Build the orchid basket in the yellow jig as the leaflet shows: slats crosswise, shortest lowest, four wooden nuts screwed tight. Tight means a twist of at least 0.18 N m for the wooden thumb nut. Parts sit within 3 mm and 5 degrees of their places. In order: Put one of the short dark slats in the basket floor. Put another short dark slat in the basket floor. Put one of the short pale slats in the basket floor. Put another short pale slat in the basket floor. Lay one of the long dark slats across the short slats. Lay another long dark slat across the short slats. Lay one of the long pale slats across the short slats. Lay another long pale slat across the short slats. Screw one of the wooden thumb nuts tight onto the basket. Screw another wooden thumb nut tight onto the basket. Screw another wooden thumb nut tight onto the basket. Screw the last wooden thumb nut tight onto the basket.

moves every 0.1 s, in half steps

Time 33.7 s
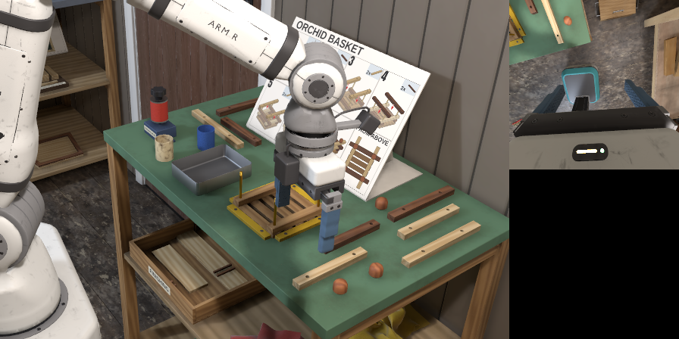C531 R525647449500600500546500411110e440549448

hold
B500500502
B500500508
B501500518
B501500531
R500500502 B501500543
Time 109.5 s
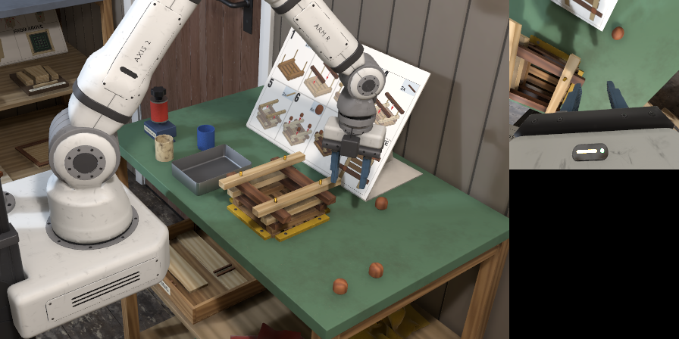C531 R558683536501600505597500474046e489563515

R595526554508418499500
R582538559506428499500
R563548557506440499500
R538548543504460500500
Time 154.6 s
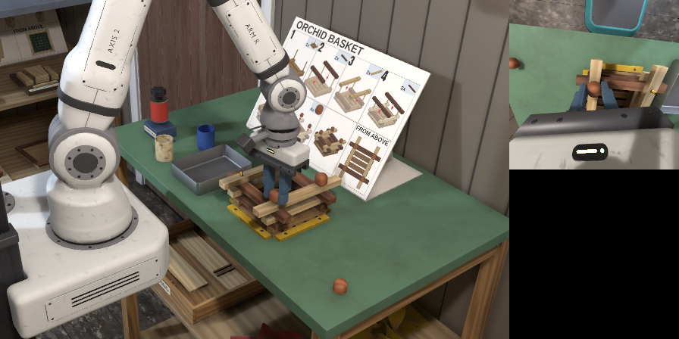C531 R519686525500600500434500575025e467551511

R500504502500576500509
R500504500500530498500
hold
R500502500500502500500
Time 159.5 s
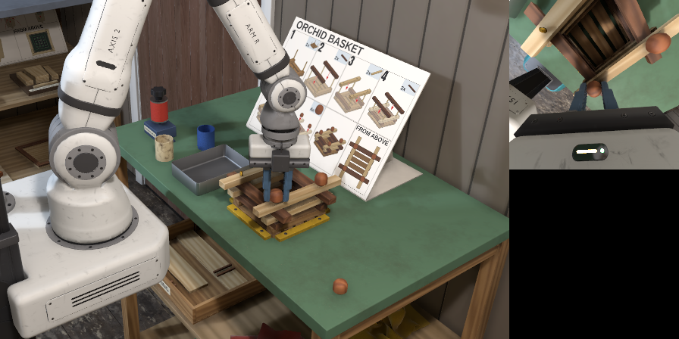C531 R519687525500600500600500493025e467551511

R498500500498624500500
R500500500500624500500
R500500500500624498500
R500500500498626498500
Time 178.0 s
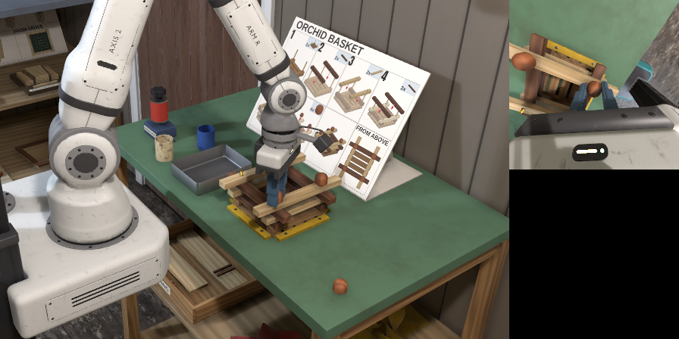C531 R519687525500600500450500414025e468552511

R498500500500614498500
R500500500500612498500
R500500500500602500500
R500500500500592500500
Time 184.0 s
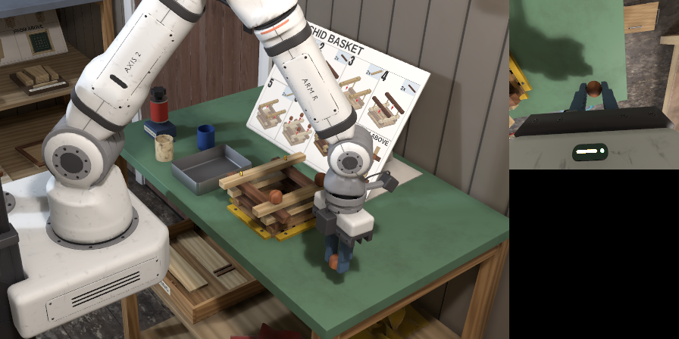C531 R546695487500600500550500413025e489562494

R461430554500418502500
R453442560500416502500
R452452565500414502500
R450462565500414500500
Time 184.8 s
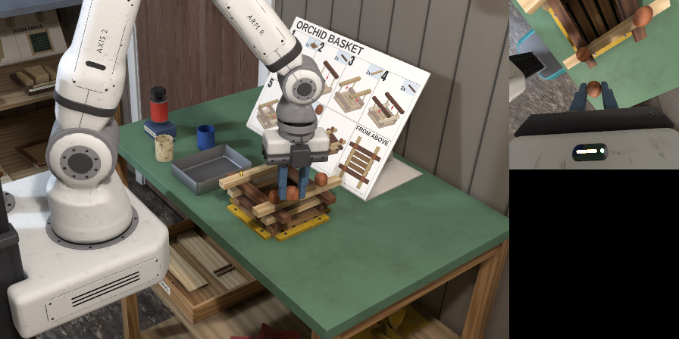C531 R524676514500600500597500526025e462550505

R446488571500414500500
R446492569500414500500
R448496569502412502500
R448502569502414502500
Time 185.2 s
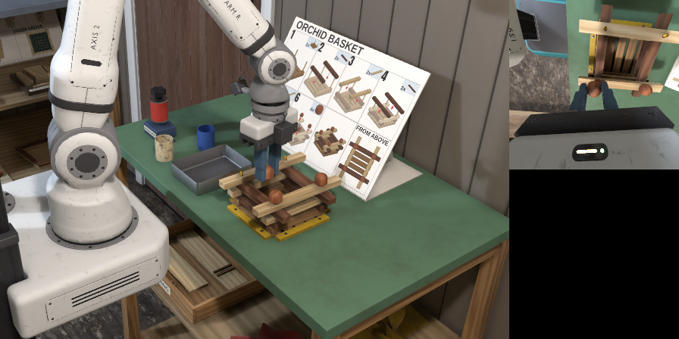C531 R513675529500600500563500578025e453548508

R450504567502414502500
R452510565502414500500
R455514560502414500500
R461522554500416502500
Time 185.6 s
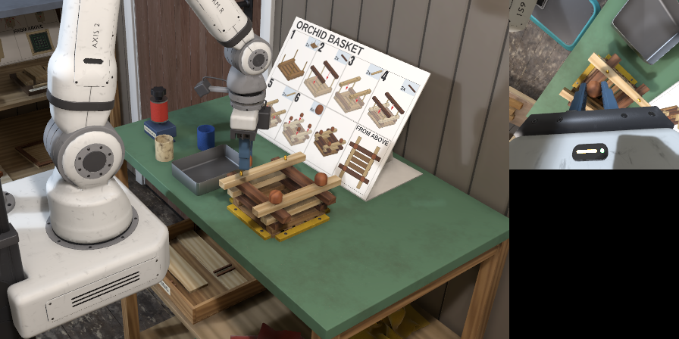C531 R503677542501600500505500600025e450547510

R468526545500422502500
R479526530502438502500
R489522515502456500500
R497514506502476500500
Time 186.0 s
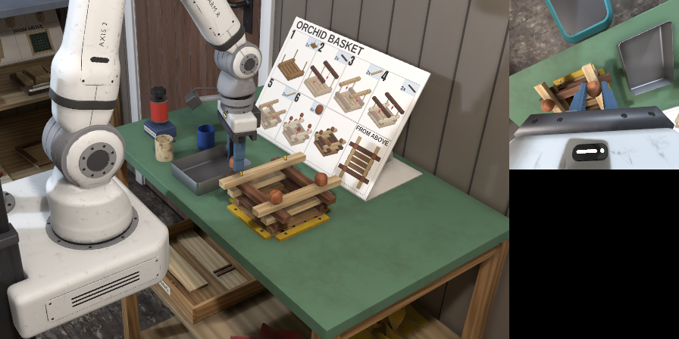C531 R498682547500600500465500594025e453548515

hold
hold
hold
R508500503
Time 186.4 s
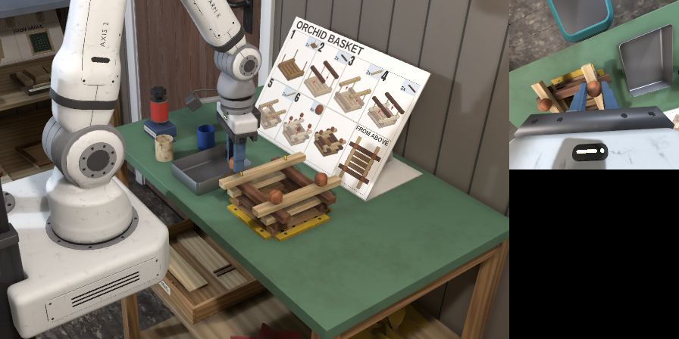C531 R499682547500600500464500593025e453548515

R517504507
R517506507
R512510503
R506510501
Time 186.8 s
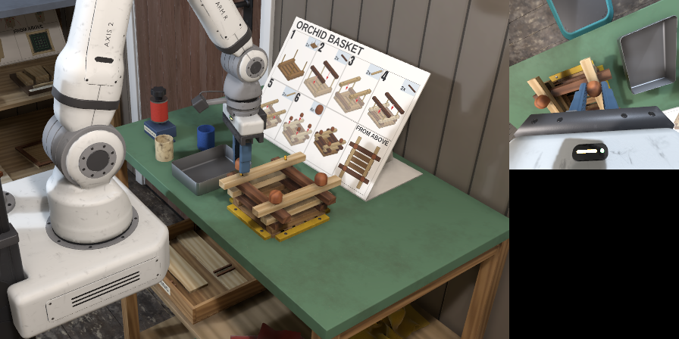C531 R502684548500600500464500593025e456549517

R502512500
R500514500
R500514500
hold
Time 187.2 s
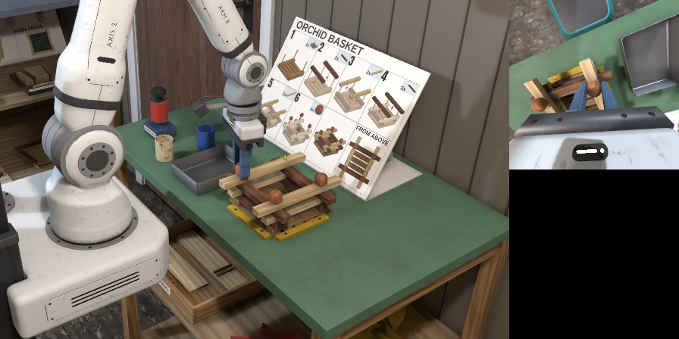C531 R502686548500600500464500593025e459550518

hold
hold
R500504502500550500500
R500504500500600500500
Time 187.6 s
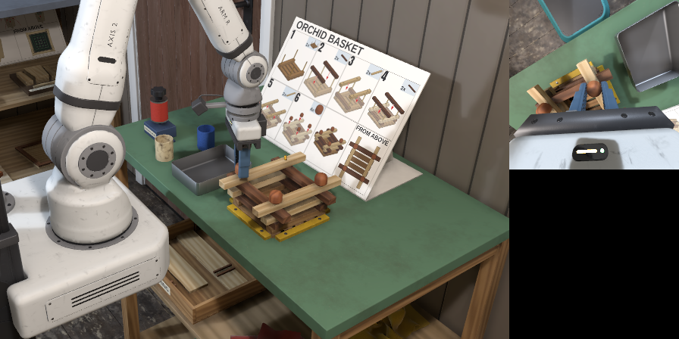C531 R502686548500600500486500599025e459550519

R500504500500622500500
R500504500500624500500
R500504502498626500500
R500504502498626500500
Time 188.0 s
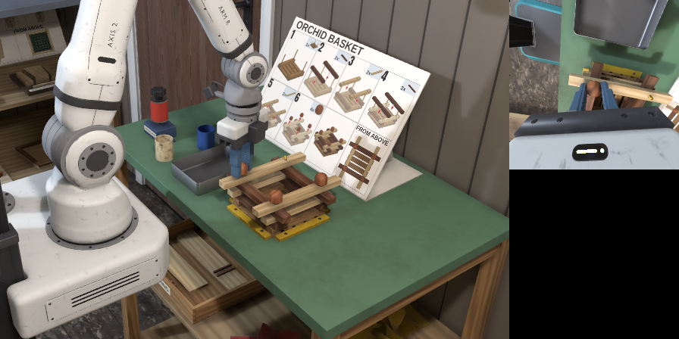C531 R502686548500600500559500580025e459550519

R500504502500626500500
R500504502500626498500
R500504502500626500500
R500504502500626500500
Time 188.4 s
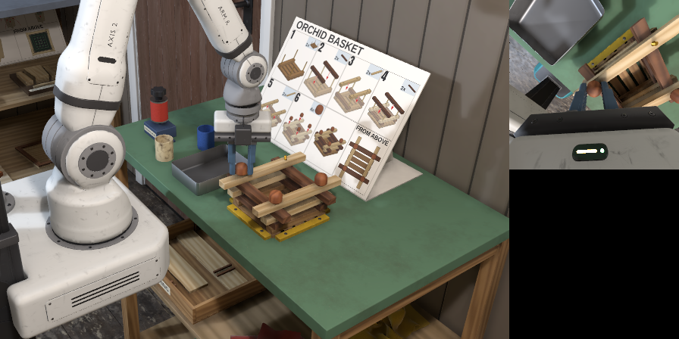C531 R501686548500600500600500504025e459550519

R500504502500626500500
R500504502500626500500
R500504502500626500500
R500504502500626500500
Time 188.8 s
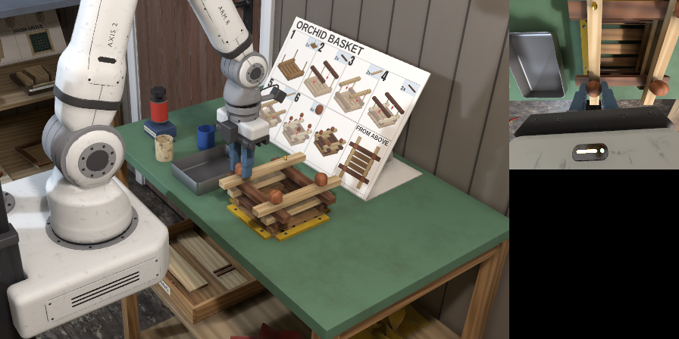C531 R501686548500600500557500418025e459550519

R500504502500626500500
R500504502500626500500
R502504502500626500500
R502504502500626500500
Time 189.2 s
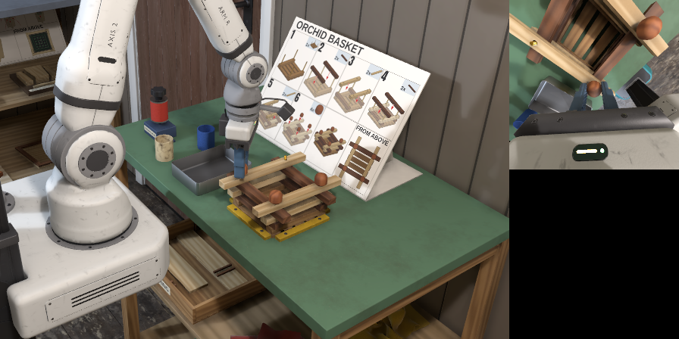C531 R501687548500600500482500402025e459550519

R502504502500626498500
R502504502500626498500
R502504502500626500500
R502504502500626500500
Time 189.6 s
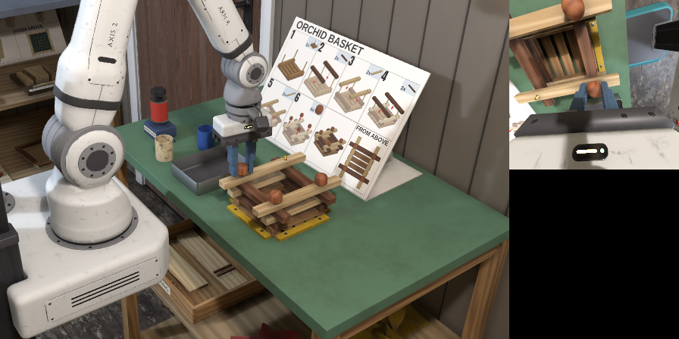C531 R501687548500600500407500463025e459550519

R502504502500626500500
R502504502500626500500
R502504502500626498500
R502504502500618498510
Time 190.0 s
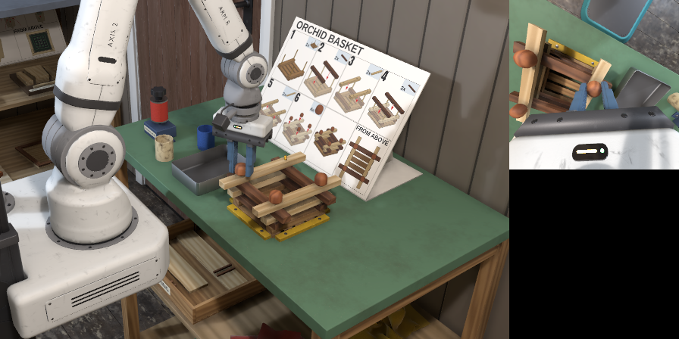C531 R501687548500600500413500549025e459550519

R502504502500576500509
R502504502500532500500
R500502500
hold
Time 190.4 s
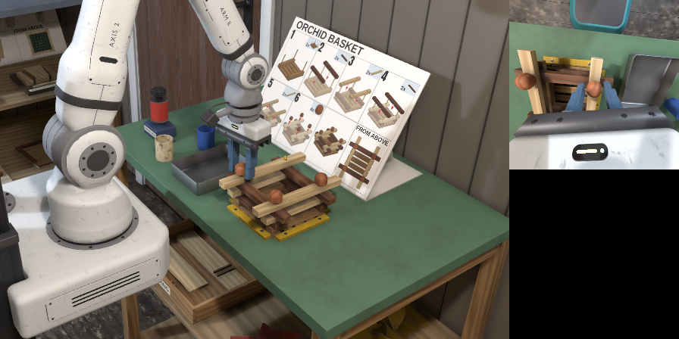C531 R502687548500600500427500568034e460550519

hold
hold
hold
hold
R500500500500450500500
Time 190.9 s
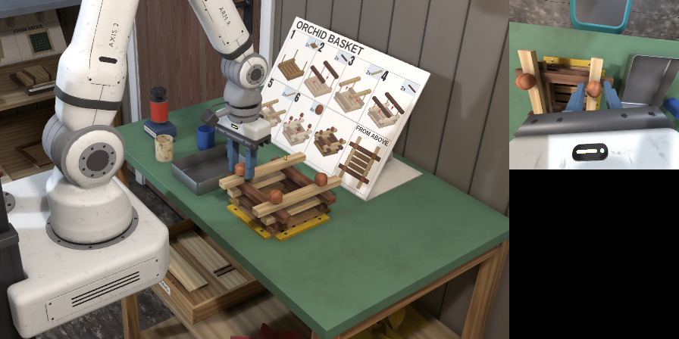C531 R502687548500600500425500566034e460550519

R500500500500400500500
R500498500500376500500
R500498500500376502500
R500500500500376502500
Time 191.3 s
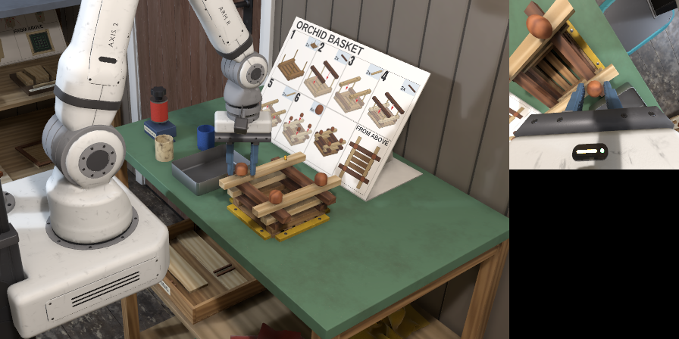C531 R502687548500600500400500496034e460550519

R500500500500376500500
R500500500500374500500
R500500500500374500500
R500500500500376502500
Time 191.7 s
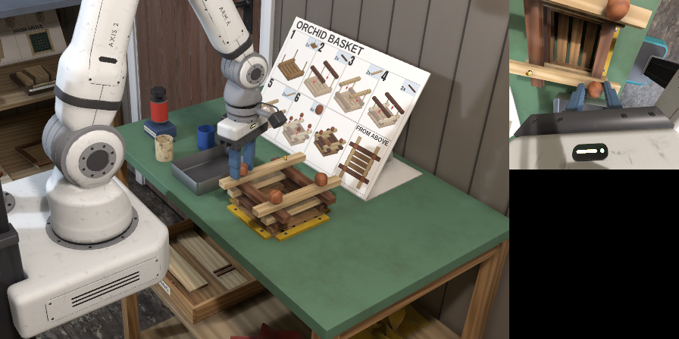C531 R502687548500600500451500413034e460550519

R500500500500376502500
R500498500500376500500
R500500500500376500500
R500500500500374500500
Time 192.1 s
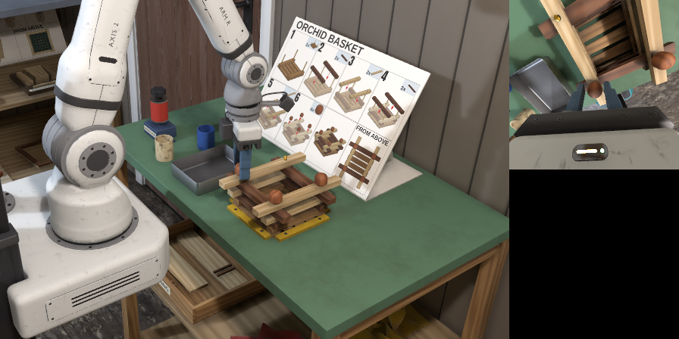C531 R502687548500600500526500404034e460550519

R500500500500374502500
R500498498500376500500
R500500498500376500500
R500500500500376500500
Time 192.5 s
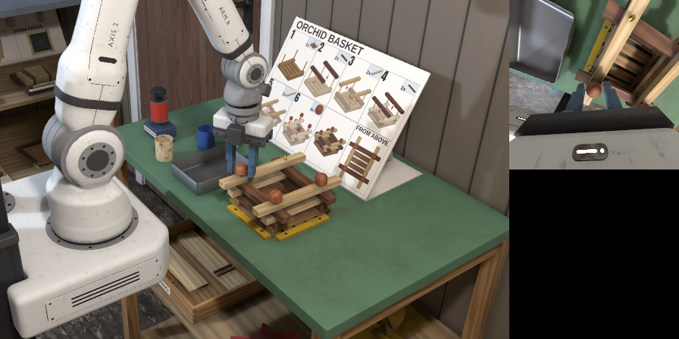C531 R502687548500600500596500471034e459550519

R500500500500376502500
R500498500500374500500
R500498500500374500500
R500500500500376500500
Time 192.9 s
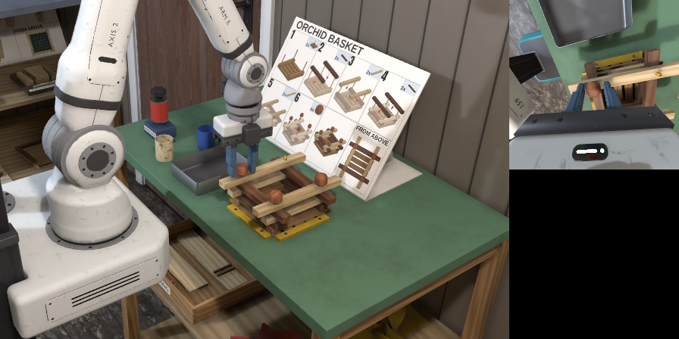C531 R502687548500600500582500557034e459550519

R500500500500376500500
R500500500500376500500
R498500500500374500500
R500500500500374502500
